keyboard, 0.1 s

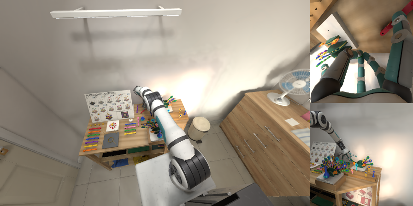R -38 862 782, 47 87 18, -33 -1 94, 2, tips 0 -8 146, 99 -33 140, 7 7 147, -6 7 147, -105 -34 136. Base. Camera 938, 0 74 67, 100 0 0

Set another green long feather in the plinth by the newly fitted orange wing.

> z2 middle 1 1 1 ring -1 1 1
